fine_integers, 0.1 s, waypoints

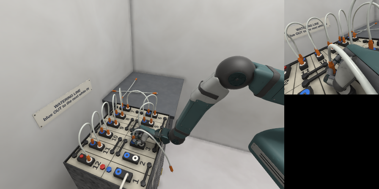R 302 629 896, -24 83 -50, 95 31 6, 2, tips 19 35 105, 19 57 107, 7 46 62. Base. Camera -166 590 1479, 84 -3 -54, -4 -100 -1
30159,62916,89591,-12646,-18089,-7973,166,1943,3485,10529,1857,5736,10707,660,4566,6207,0,0,0

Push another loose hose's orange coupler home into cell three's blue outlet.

29951,62725,88791,-12623,-18116,-8055,0,2198,5789,9114,2456,3409,8797,662,4564,6217,-43,0,-2
